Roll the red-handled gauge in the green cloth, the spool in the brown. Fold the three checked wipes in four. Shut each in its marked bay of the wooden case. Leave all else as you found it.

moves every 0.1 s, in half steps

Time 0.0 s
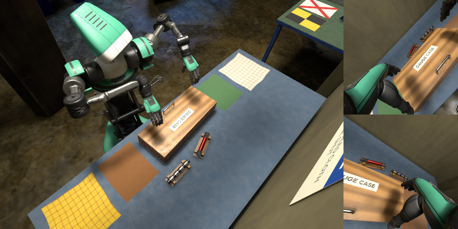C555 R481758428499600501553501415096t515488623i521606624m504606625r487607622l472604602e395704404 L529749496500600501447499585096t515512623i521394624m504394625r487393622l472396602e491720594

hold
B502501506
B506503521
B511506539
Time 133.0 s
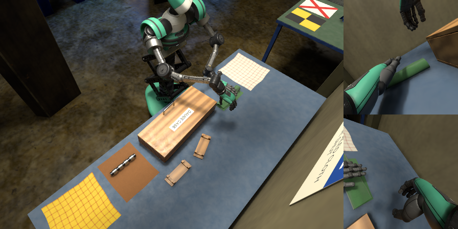C555 R590777463500600500597500474046t515517625i521577625m504578626r488578622l473580609e495748506 L599813510531583454436554554030t555396575i527356597m504346602r482355597l460377585e594779626

L478504520
L484512515
L490520510
L494528505e497504503
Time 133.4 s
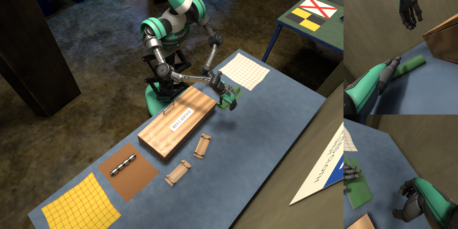C555 R590777463500600500597500474046t515517625i521577625m504578626r488578622l473580609e495748506 L596816513531583454436554554030t555396575i527356597m504346602r482355597l460377585e594781629

L498528501
L505522493
L511514488
L517506483
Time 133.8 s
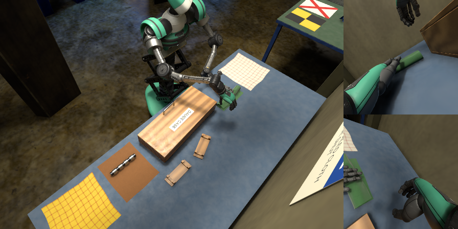C555 R590777463500600500597500474046t515517625i521577625m504578626r488578622l473580609e495748506 L597819512532583454436554554030t555396575i527356597m504346602r482355597l460375583e593781628

L522504480
L524504478l500502503
L522504477l500503504
L521502478l500505505
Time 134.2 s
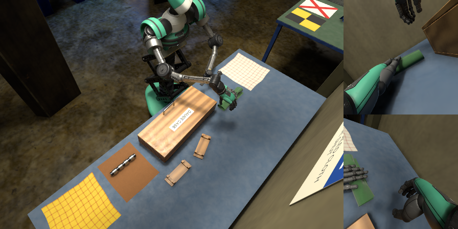C555 R590777463500600500597500474046t515517625i521577625m504578626r488578622l473580609e495748506 L602820507532583454436555554030t555396575i527356597m504346602r482355597l460374582e592780625

L522502480l500504505
L521502478l501505506
L521504478e501488482
L521502478l501505505
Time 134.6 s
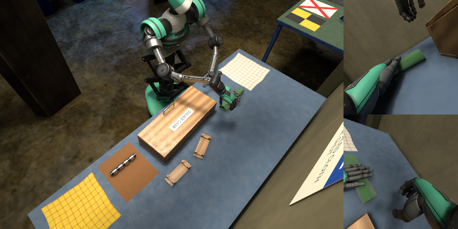C555 R590777463500600500597500474046t515517625i521577625m504578626r488578622l473580609e495748506 L606819503532583454436555554030t555396575i527356597m504346602r482355597l460377585e592779621

L521504478
L521504478l500504504
L521502478
L519502479l500502502
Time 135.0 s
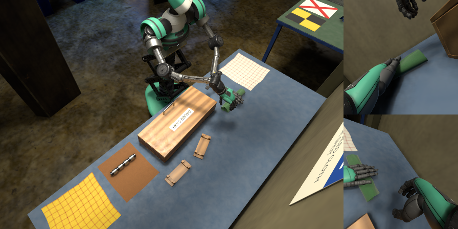C555 R590777463500600500597500474046t515517625i521577625m504578626r488578622l473580609e495748506 L611820498532583455436554555030t555396575i527356597m504346602r482355597l461380588e591777617

L517502483l500501501
L512500490l499500500
L508500494l499499499
L505500496l499499499
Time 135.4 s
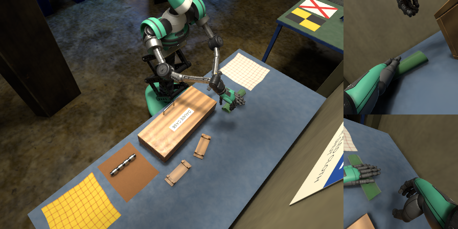C555 R590777463500600500597500474046t515517625i521577625m504578626r488578622l473580609e495748506 L613820496532583455436554555030t555396575i527356597m504346602r482355597l460379587e590776615

Ll500499499
Ll500499499
Ll500499499
Ll500499499
L500494500l500499499
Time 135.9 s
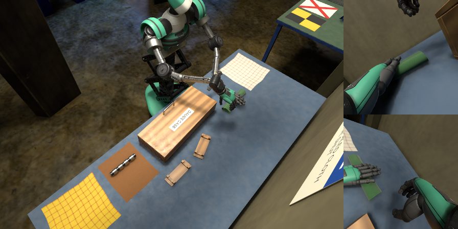C555 R590777463500600500597500474046t515517625i521577625m504578626r488578622l473580609e495748506 L613820496531583454436554555030t555396575i527356597m504346602r482355597l460378585e590776615

L498488501
L498474501
L500464503
L499450506e522486508
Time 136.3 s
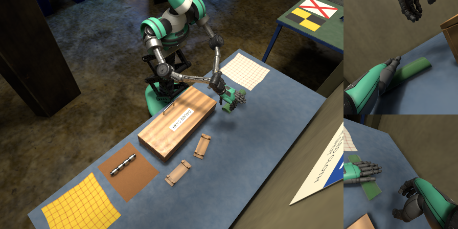C555 R590777463500600500597500474046t515517625i521577625m504578626r488578622l473580609e495748506 L613814496531583454436554554030t555396575i527356597m504346602r482355597l460377585e592775615

L500442513e528482513
L503438526507502502500
L506440539513506507500
L507442551518508509500
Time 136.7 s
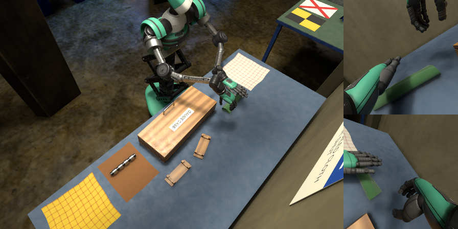C555 R590777463500600500597500474046t515517625i521577625m504578626r488578622l473580609e495748506 L613802503528586458436549559030t555396575i527356597m504346602r482355597l460377585e599771620

L511446558518508509500
L511450558518508509500
L512448557518508509500e540462543
L511448558518508509500e537458539
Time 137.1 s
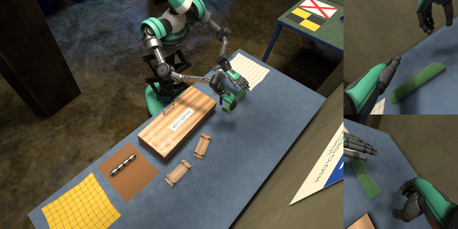C555 R590777463500600500597500474046t515517625i521577625m504578626r488578622l473580609e495748506 L615792515521592468437538567030t555396575i527356597m504346602r482355597l460377585e607765629

L512448560518508509500
L512450560518508509500
L511450558518508509500
L511450558518508509500
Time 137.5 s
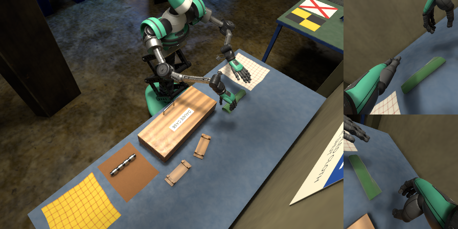C555 R590777463500600500597500474046t515517625i521577625m504578626r488578622l473580609e495748506 L617782527514596478439526575030t555396575i527356597m504346602r482355597l460377585e613758638

L512450557518508509500
L511452555518506509500
L509456549516506507500
L507464541513506507500
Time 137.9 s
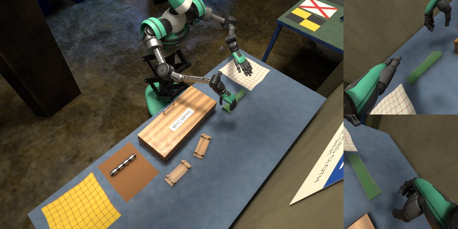C555 R590777463500600500597500474046t515517625i521577625m504578626r488578622l473580609e495748506 L619773539508599488442514580030t555396575i527356597m504346602r482355597l460377585e616752644

L507472531512504506500
L505480522508502504500
L503488513
L501494507
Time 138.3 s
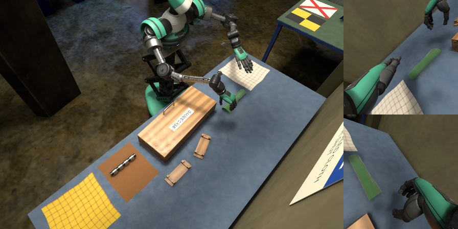C555 R590777463500600500597500474046t515517625i521577625m504578626r488578622l473580609e495748506 L619769543505600492442509581030t555396575i527356597m504346602r482355597l460377585e617749646

hold
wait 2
Lt503502501i500502502m500501500
L500500500t519519511i498510510m500506505r500502503l500500501
Lt522548530i497518517m500521516r502511511l502503504
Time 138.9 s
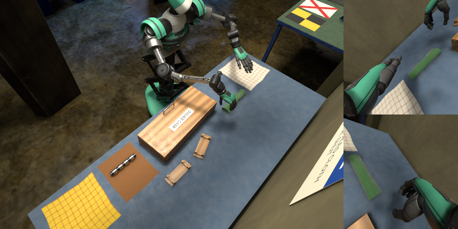C555 R590777463500600500597500474046t515517625i521577625m504578626r488578622l473580609e495748506 L619769543505600492442509581031t560400577i526359600m504348604r482355597l460377585e617749647

Lt501576544i496527521m500532518r504525519l506509510
Lt457591541i496527518m500532516r504527518l509515514
Lt444573523i497521511m500524509r503522512l509515513
Lm500516504r502516507l506510508
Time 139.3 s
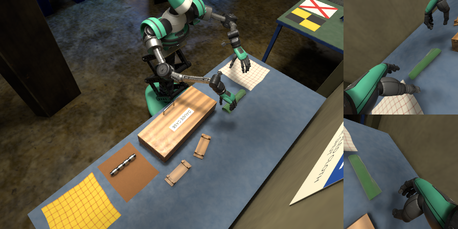C555 R590777463500600500597500474046t515517625i521577625m504578626r488578622l473580609e495748506 L619769543505600492442509581090t540492626i521390622m504384624r487383618l469390598e617749647

Lt480521497
Lt489508498
Ll501500500
Lr500501500 B501499500
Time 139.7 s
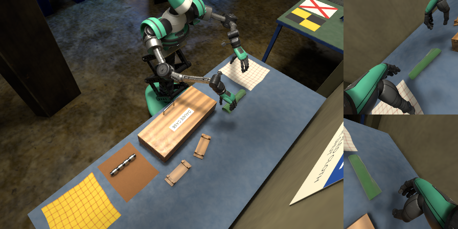C555 R590777463500600500597500474046t515517625i521577625m504578626r488578622l473580609e495748506 L619769543505600492442509581096t517512623i521394624m505393625r488392622l472398604e617749647

B506495500
B513489500
B521483501
B527479501
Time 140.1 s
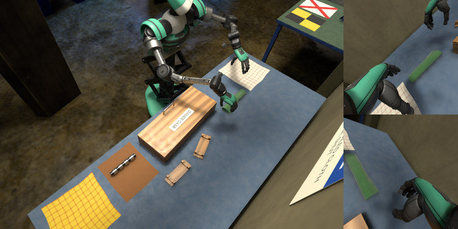C555 R590776458500600499597500474046t515517625i521577625m504578626r488578622l473580609e495748500 L620769538505600492442510581096t515512623i521394624m505393625r488393622l472398604e617749641

B532475501
B534473501
B534473501
B532474501
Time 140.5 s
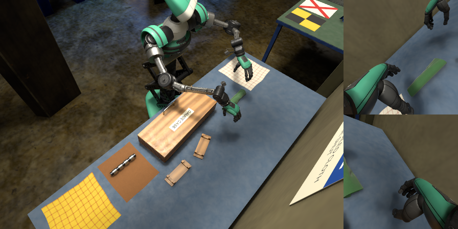C555 R593777440500600500597500474046t515517625i521577625m504578626r488578622l473580609e498748483 L622769520505600493442509581096t515512623i521394624m505393625r488393622l472398603e620749624

B528477500
B522482500
B515488500
B508494501
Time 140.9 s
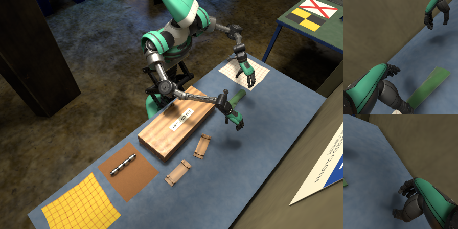C555 R594777427500600500597500474046t515517625i521577625m504578626r488578622l473580609e499748471 L624770507505600493442509581096t515512623i521394624m505393625r488393622l472398603e621749612

hold
hold
hold
hold
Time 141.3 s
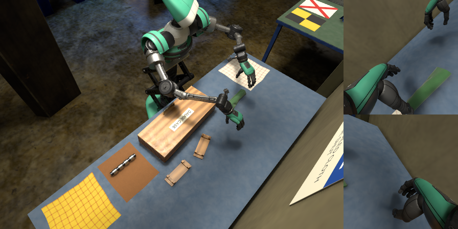C555 R595776428500600500597500475046t515517625i521577625m504578626r488578622l473580609e500748470 L624769508505600492442509581096t515512623i521394624m505393625r488393622l472398603e621749611

hold
hold
hold
hold
